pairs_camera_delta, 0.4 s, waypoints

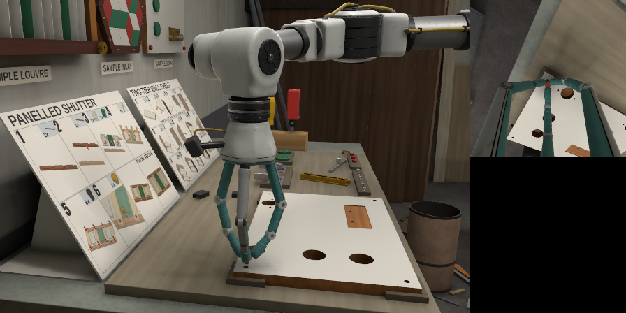R 19 145 680, 0 97 23, 18 -23 96, 10, tips 0 -12 199, 10 5 199, -10 6 200. Base. Camera 360, 1 -97 -23

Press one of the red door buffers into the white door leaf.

position x=-1 y=+12 z=+2 rotation rx=+0.0 ry=-0.1 rz=+0.1 grip=-10 thumb thumb_x=+0 thumb_y=+4 thumb_z=-1 index index_x=-4 index_y=-3 index_z=-2 middle middle_x=+5 middle_y=-3 middle_z=-2 | base forward=+0 left=+0 turn_left=+0.0
